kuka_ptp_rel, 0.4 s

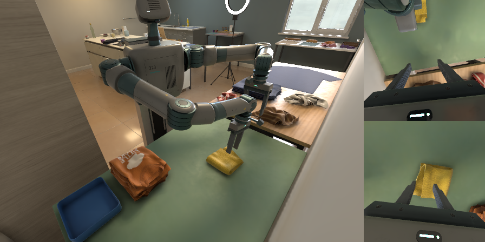R joints 80 -16 -97 74 79 -95 80, 507 192 62, 4 -20 -98, 19 -96 20, 59. L joints 89 74 -85 130 92 -93 -22, 438 384 203, 1 0 -100, -98 -21 -1, 90. Torso joints 686. Base. Camera 936 -346 699, -72 40 -57, 51 86 -4

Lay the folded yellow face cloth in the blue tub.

R: PTP_REL {A1 -0.11, A2 -0.10, A3 -0.05, A4 -0.23, A5 -0.09, A6 0.07, A7 -0.11}
L: PTP_REL {A1 -0.10, A2 -0.07, A3 0.03, A4 0.22, A5 -0.12, A6 -0.25, A7 1.29}
